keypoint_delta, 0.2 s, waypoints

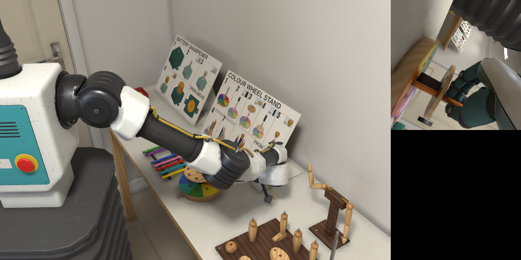R 18 850 1046, -55 17 82, -83 2 -56, 7, tips 15 36 124, 24 57 125, 6 58 125, -10 40 64, -21 39 58. Base. Camera 1746, -3 55 83, 100 5 0

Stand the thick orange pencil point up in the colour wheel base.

R500503499504498504495499498t500497500i500502500m500503500r500500501l500500501 B500500500
